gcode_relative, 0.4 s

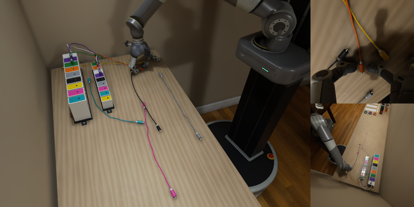R 449 -474 6, -2 7 -100, -95 -32 0, 25, tips 0 -26 158, 30 125 157, 0 22 160, -30 124 157. Base. Camera 929 532 813, -35 -62 -70, -87 50 0

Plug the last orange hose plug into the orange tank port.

G91 G1 X0.3 Y0.0 Z-3.7 A0.0 B0.0 C0.0 S12.5
M100 (thumb) 0.0 4.2 -0.2
M100 (middle) 0.0 -5.9 -0.2
